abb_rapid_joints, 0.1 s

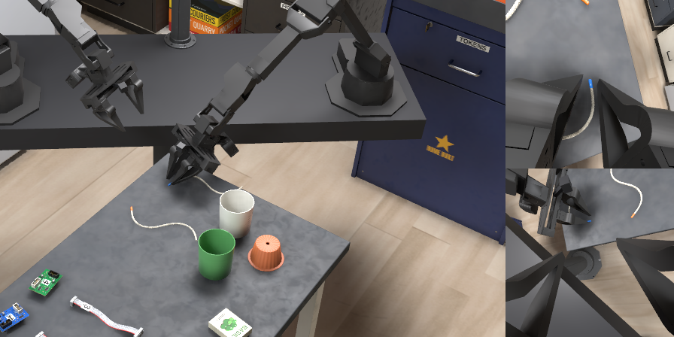R joints 49 -5 121 12 36 171, 306 -152 159, 23 45 -86, 78 -62 -11, 66. L joints 59 39 85 13 21 164, 354 -56 20, 22 -53 -82, -91 -42 2, 20. Camera 1806 -175 1309, -74 15 -65, 14 99 8
T_ROB_R: MoveAbsJ [48.8,-5.4,120.8,11.9,35.7,171.1], vmax, fine, tool0;
T_ROB_R: g_MoveTo 66.0;
T_ROB_L: MoveAbsJ [59.2,39.4,84.6,12.7,21.4,164.0], vmax, fine, tool0;
T_ROB_L: g_MoveTo 19.5;

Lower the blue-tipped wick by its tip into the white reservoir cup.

T_ROB_L: MoveAbsJ [59.2,40.5,84.2,13.3,20.8,163.2], vmax, fine, tool0;
T_ROB_L: g_MoveTo 19.6;
